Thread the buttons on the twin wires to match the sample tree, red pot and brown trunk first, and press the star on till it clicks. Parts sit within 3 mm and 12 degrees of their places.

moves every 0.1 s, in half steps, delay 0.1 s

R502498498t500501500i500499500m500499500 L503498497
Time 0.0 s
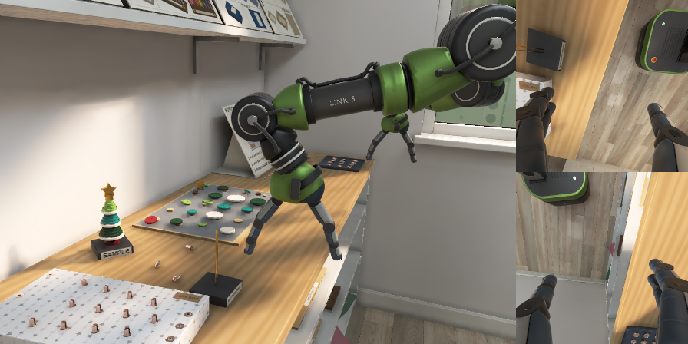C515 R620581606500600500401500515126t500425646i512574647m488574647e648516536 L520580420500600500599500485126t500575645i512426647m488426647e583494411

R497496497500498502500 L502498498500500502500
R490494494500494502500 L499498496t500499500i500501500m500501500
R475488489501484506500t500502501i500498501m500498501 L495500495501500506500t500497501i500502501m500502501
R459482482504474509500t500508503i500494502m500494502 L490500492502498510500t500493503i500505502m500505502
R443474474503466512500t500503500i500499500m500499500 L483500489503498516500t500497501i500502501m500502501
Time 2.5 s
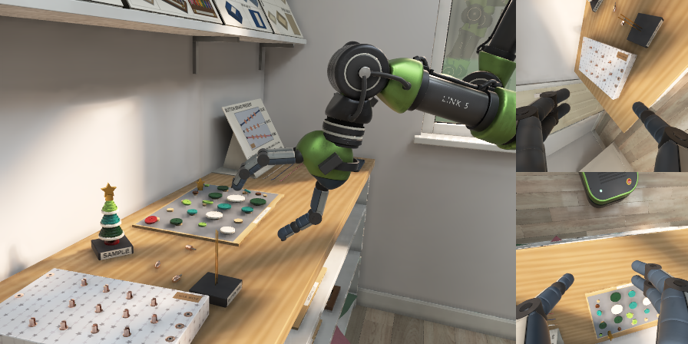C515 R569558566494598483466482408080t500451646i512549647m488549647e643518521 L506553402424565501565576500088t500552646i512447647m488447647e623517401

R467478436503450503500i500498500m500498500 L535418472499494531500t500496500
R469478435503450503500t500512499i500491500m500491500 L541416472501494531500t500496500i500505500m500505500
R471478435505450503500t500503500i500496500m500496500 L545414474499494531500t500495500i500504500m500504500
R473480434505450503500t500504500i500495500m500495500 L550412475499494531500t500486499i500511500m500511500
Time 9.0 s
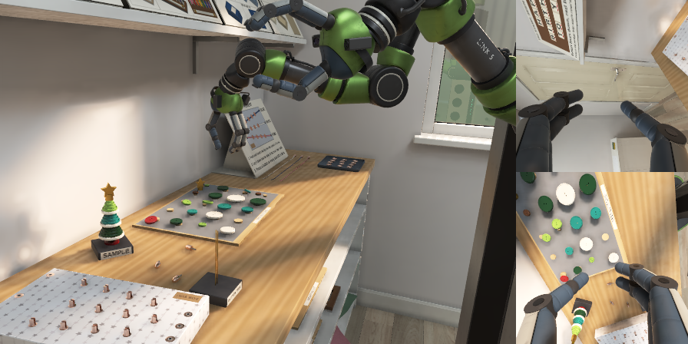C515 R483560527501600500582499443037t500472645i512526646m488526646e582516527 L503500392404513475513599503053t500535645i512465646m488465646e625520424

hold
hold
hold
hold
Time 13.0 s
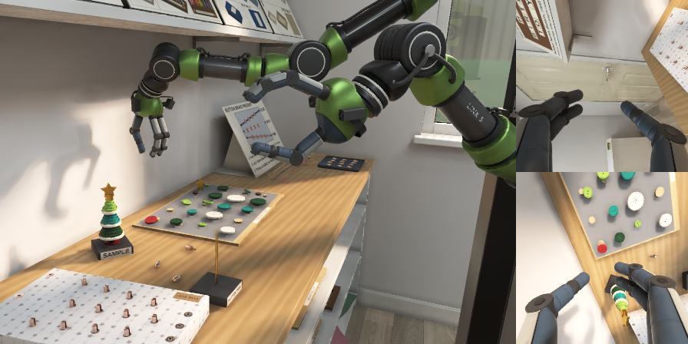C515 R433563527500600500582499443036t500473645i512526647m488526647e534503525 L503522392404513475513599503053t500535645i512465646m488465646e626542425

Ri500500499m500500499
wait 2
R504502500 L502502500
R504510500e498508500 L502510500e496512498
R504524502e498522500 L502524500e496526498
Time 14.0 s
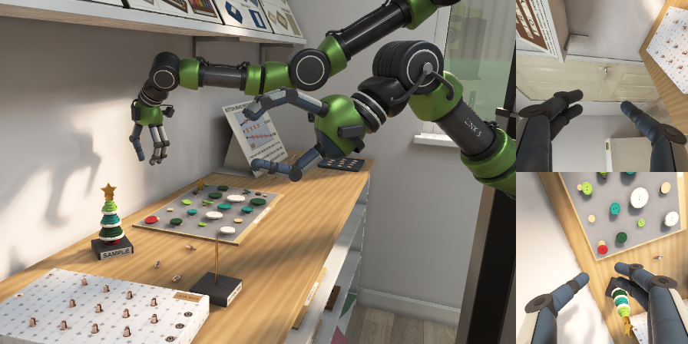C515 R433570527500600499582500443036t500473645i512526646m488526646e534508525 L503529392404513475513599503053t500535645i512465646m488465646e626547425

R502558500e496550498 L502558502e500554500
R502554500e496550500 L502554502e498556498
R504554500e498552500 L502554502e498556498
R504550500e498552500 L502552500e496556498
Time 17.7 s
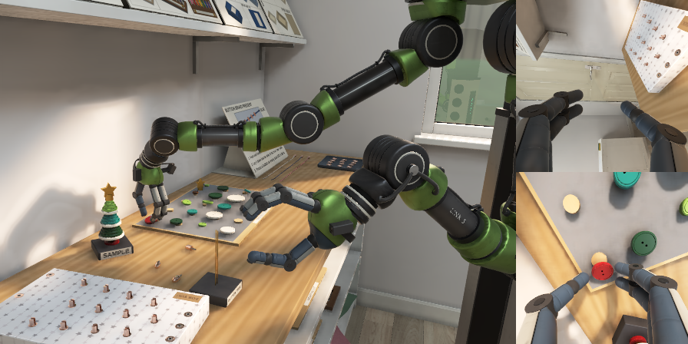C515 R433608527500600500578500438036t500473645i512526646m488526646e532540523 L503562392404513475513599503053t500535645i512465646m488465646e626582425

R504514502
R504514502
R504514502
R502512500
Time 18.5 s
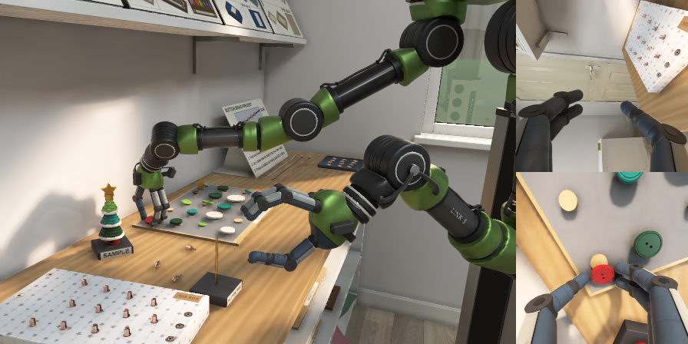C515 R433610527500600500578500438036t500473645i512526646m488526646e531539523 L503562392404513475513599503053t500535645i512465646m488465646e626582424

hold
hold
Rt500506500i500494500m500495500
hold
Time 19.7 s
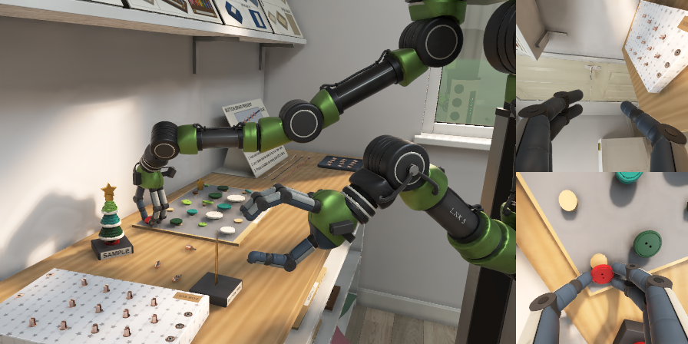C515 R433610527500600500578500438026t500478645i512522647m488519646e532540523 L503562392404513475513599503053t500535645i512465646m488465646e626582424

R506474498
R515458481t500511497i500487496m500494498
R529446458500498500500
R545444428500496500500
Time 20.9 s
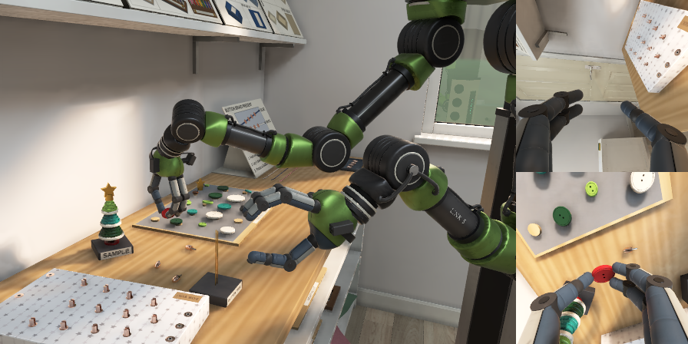C515 R452592494499600500581501441023t500480645i512523647m488517646e547555510 L503562392404513475513599503053t500535645i512465646m488465646e626582424

R569456384500494498500
R569456386
R571456386500496500500
R571456386500496500500
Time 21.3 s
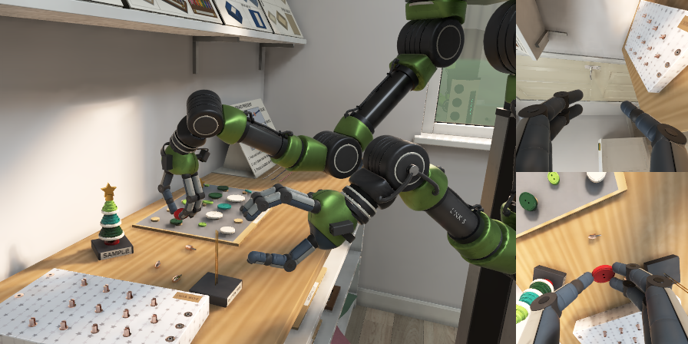C515 R463585475500600500583500444023t500480645i512523647m488517646e552556501 L503562392404513475513599503053t500535645i512465646m488465646e626582424

R571456386500496500500
R569458384498496498500t500510497i500486495m500495499
R569462386500496498500
R566470393500496498500
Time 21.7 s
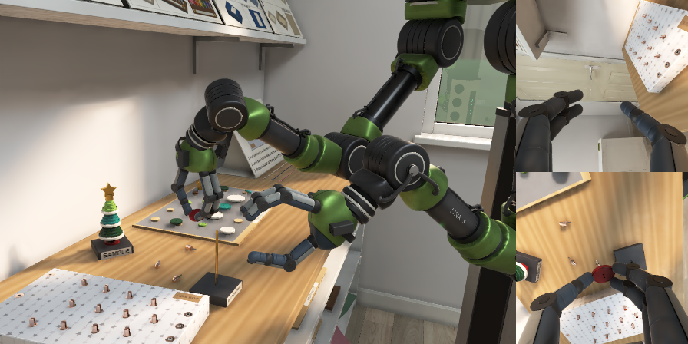C515 R474578457499600500584501445023t500480645i512523647m488517646e555555492 L503562392404513475513599503053t500535645i512465646m488465646e626582424

R561478403500496500500
R548488424498496500500t500507498i500489496m500498499
R534492447
R520496472
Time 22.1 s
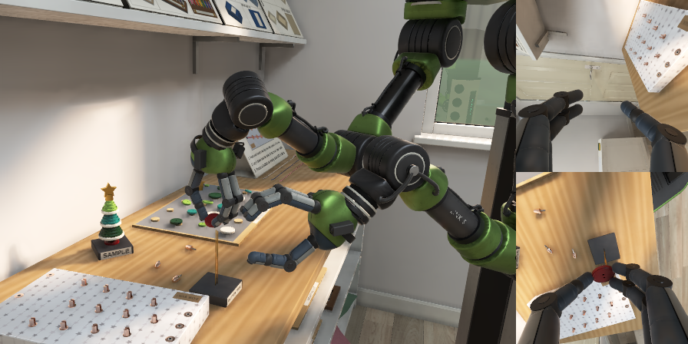C515 R484574440500600500585501447023t500479645i512522647m488517646e559552484 L503562392404513475513599503053t500535645i512465646m488465646e626582424

hold
hold
hold
hold
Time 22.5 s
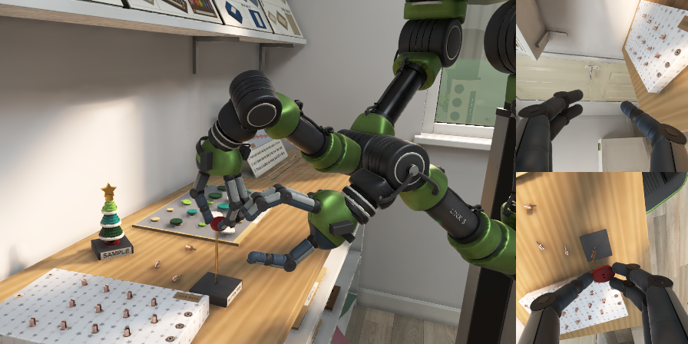C515 R486574436500600500585500448024t500479645i512522647m488517646e559551482 L503562392404513475513599503053t500535645i512465646m488465646e626582424

hold
R502498502
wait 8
R502498504
R500498504498500500500
R501498508496500500500
R501498510492500503500
R501498514486500503500
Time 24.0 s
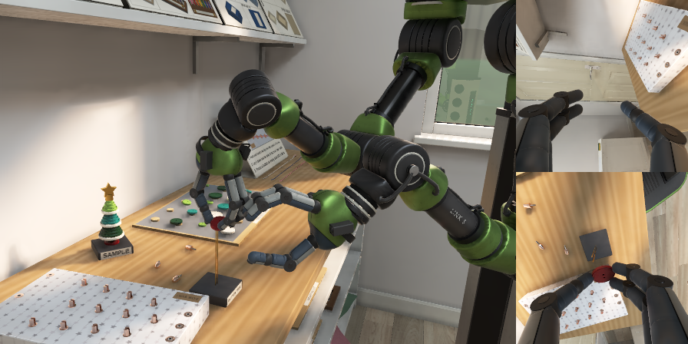C515 R486574437500600498585499448024t500479645i512522647m488517646e559552482 L503562392404513475513599503053t500535645i512465646m488465646e626582424

R499498516482500503500
R499498518480500504500
R499500518480500504500
R499498518480500506500
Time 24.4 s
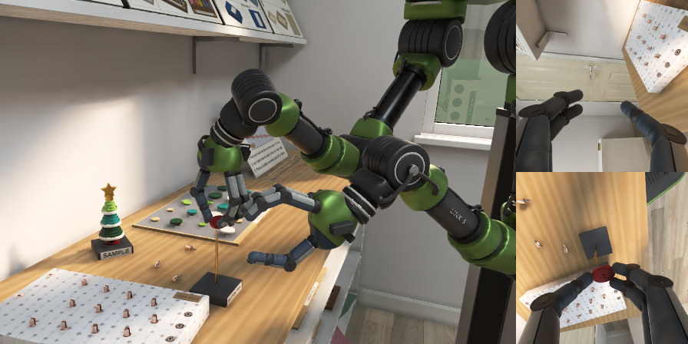C515 R486574439498599489585496448024t500479645i512522647m488517646e560555486 L503562392404513475513599503053t500535645i512465646m488465646e626582424

R499500518480500506500
R499498518480500506500
R499500518480500504500
R499498518480500504500
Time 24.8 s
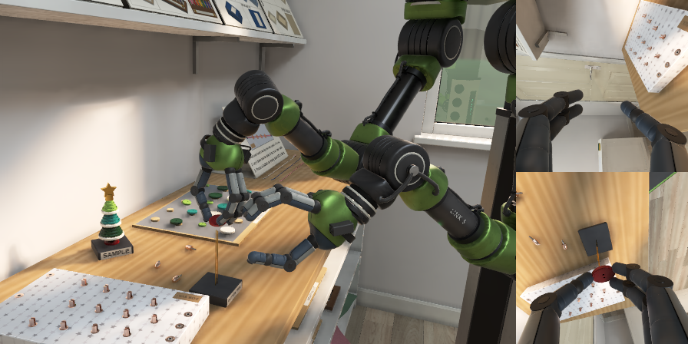C515 R485574441495598478585493449024t500479645i512522647m488517646e562559491 L503562392404513475513599503053t500535645i512465646m488465646e626582424

R501500516482500503500
R501502512
R503508508492500501500
R502510504
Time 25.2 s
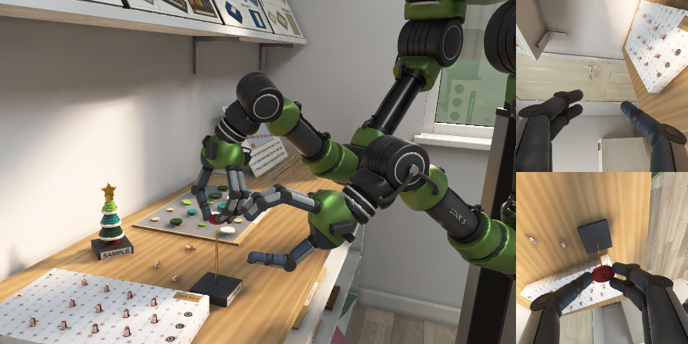C515 R485574443494595470586490449024t500479645i512522647m488517646e563562495 L503562392404513475513599503053t500535645i512465646m488465646e626582424

R502512502
R502512502
R502514502
R502514502
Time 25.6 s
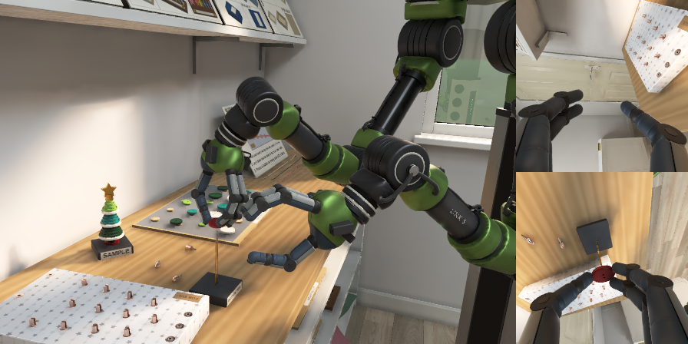C515 R485576443494595469586489450024t500479645i512522647m488517646e564563496 L503562392404513475513599503053t500535645i512465646m488465646e626582424

R502514502
R502514502
R502514502
R502514502i500488496
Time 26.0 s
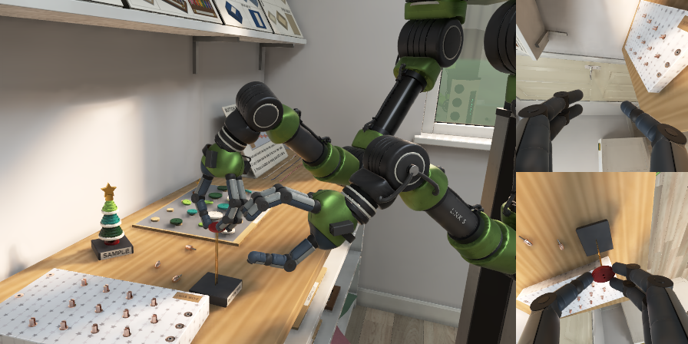C515 R485579443494595469586489450024t500479645i512522647m488517646e565564497 L503562392404513475513599503053t500535645i512465646m488465646e626582424

R502514504t500508498i500487496m500496499
R502508504t500509498
hold
R502502504i500486495
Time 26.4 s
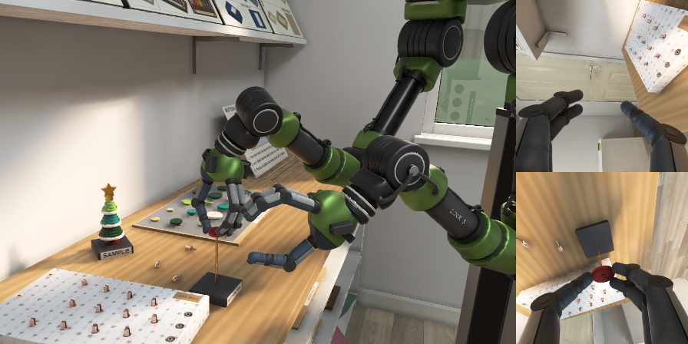C515 R485581443494595469586489450024t500479645i512522647m488517646e566565497 L503562392404513475513599503053t500535645i512465646m488465646e626582424

Rt500510497m500495499
hold
hold
R502506504
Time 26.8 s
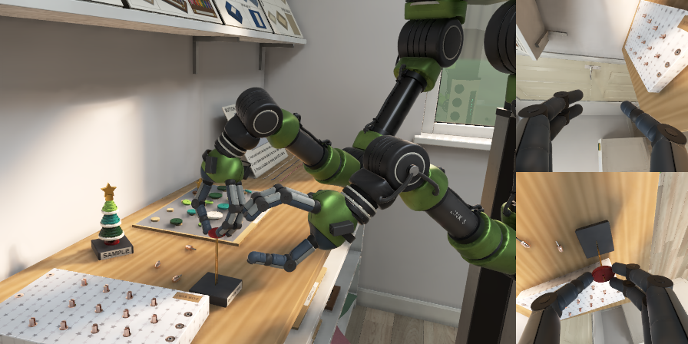C515 R485581443494595469586489450023t500479645i512522646m488517646e566565497 L503562392404513475513599503053t500535645i512465646m488465646e626582424

R502516504
R502534504
R502550504
R502564504
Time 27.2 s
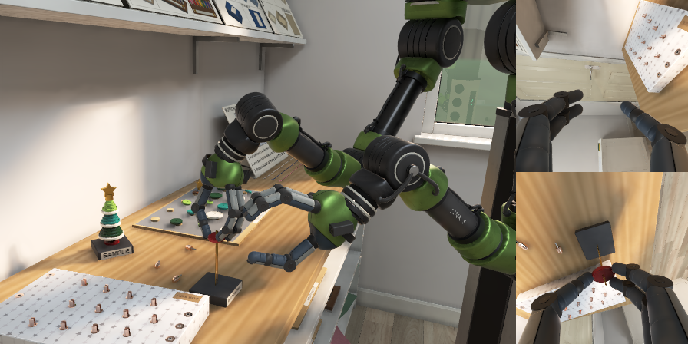C515 R485584443494595469586489450023t500479645i512522646m488517646e566565498 L503562392404513475513599503053t500535645i512465646m488465646e626582424

R502572504
R502574504
R502572504
R502556504500500502500
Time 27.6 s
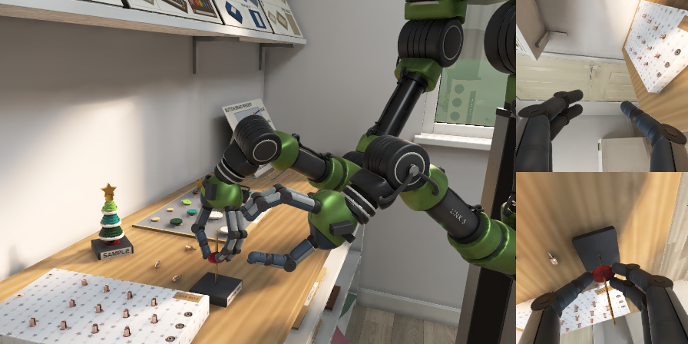C515 R485596443494595469586489450023t500479645i512522646m488517646e569568500 L503562392404513475513599503053t500535645i512465646m488465646e626582424

R502540504
R502524504
Rt500508498i500490497m500496499
Rt500503499i500496499m500499499
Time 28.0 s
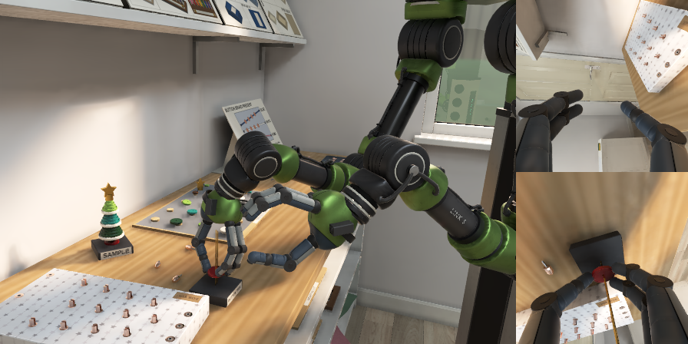C515 R485602443493595469586489450023t500479645i512522646m488517646e571569501 L503562392404513475513599503053t500535645i512465646m488465646e626582424

Rt500499500i500501500m500501500
Rt500498500i500502500m500502500
Rt500497500i500503500m500504500
Rt500496500i500504500m500505500
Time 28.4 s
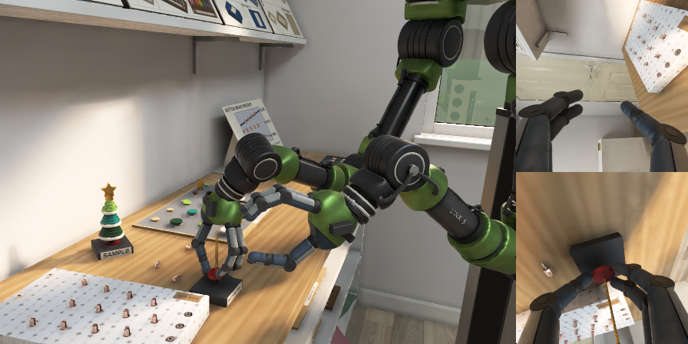C515 R485603443493595469586489449027t500477646i512524647m488519646e571570501 L503562392404513475513599503053t500535645i512465646m488465646e626582424

Rt500495500i500504500m500508500
Ri500501500m500506500
hold
hold
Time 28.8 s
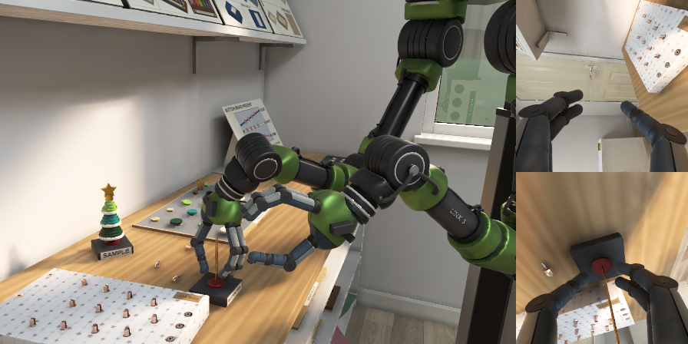C515 R485603443493595469586490449037t500473646i512527647m488526646e571570501 L503562392404513475513599503053t500535645i512465646m488465646e626582424

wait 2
R502486500504500500500
R502470500508500497500
R500442498518500497500
R500418498528500494500
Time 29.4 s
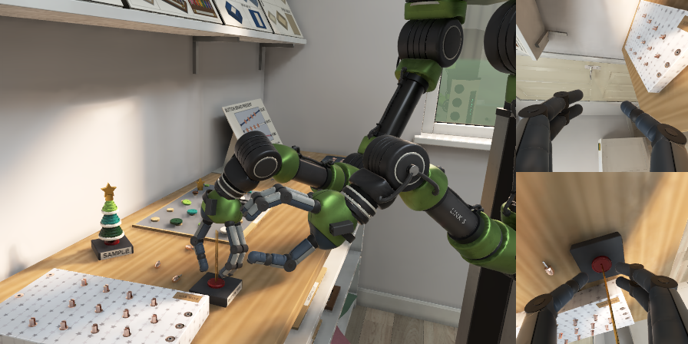C515 R485601443494595470586490449038t500472646i512527647m488527646e570569501 L503562392404513475513599503053t500535645i512465646m488465646e626582424

R502398498535500491500
R502388498537500491500
R502390498533500491500
R502400500528500494500
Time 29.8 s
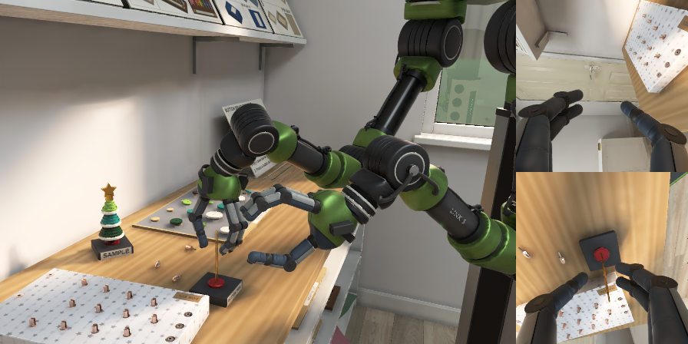C515 R484587443497599487585496448038t500472646i512527647m488527646e564561492 L503562392404513475513599503053t500535645i512465646m488465646e626582424

R499418516520502496500
R497438534510504497500
R489464567504506498500
R482486598500510500500t500501500m500499500
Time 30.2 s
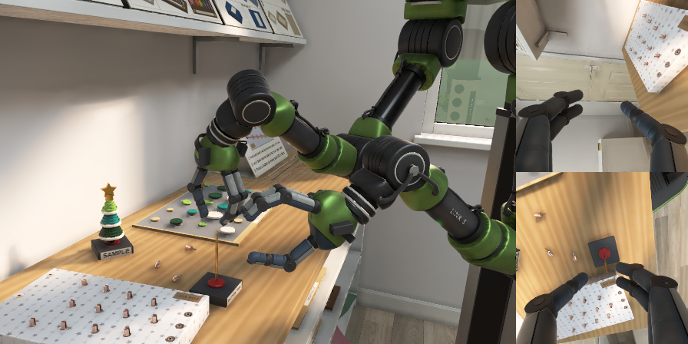C515 R484573445500600499585500447038t500472646i512527647m488527646e559554487 L503562392404513475513599503053t500535645i512465646m488465646e626582424

R477506622500512500500
R476518634500512500500m500499500
R477524638502514500500i500499500
R477526640502514500500t500501500
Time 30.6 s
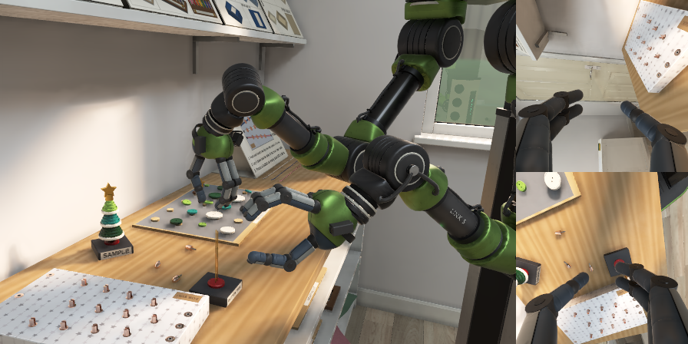C515 R481572462500600499582500442037t500473646i512527647m488526646e558558495 L503562392404513475513599503053t500535645i512465646m488465646e626582424

R475526640500514500500t500505499i500497500m500497500
R475526640500514500500t500502500i500498500m500498500
R475528640500514500500t500504499i500497499m500498499
R475528640502514500500t500500501i500499500m500500501
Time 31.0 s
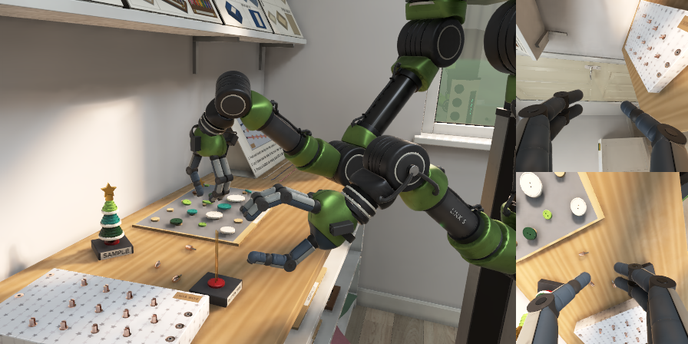C515 R476577484500600499577499436032t500476645i512525647m488524646e558563506 L503562392404513475513599503053t500535645i512465646m488465646e626582424

R475528640502514500500t500499500m500500501
R475526640500514502500t500499500i500501500m500501500
R477526640500514502500i500499500m500499500
R477526640500514500500t500501500i500499500
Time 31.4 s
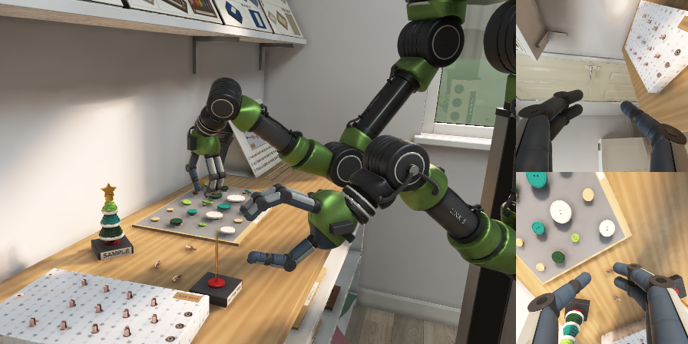C515 R472581507500600500572499430032t500476645i512524646m488524647e558566516 L503562392404513475513599503053t500535645i512465646m488465646e626582424

R475526640502514500500t500504499i500497499m500496499
R475526640502514500500t500501500i500498500m500498500
R475528640500514502500t500503499i500497499m500497499
R475526638500514502500t500500501i500499501m500499501
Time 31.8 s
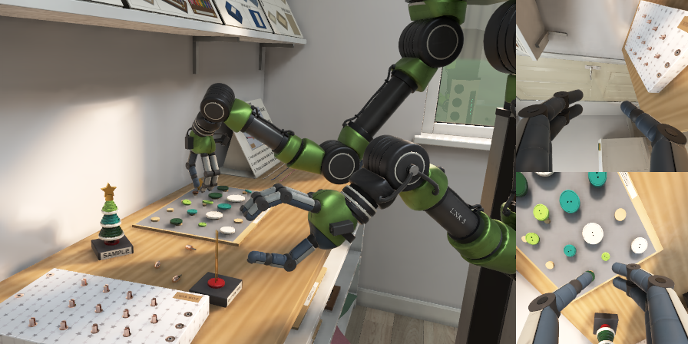C515 R467586529501600500566499425027t500478645i512522646m488522646e557566525 L503562392404513475513599503053t500535645i512465646m488465646e626582424

R475526638500514502500t500502500i500499500m500498500
R475526638500514500500t500500501i500500501m500500501
R477528640502514500500
R477526638502514502500m500499500
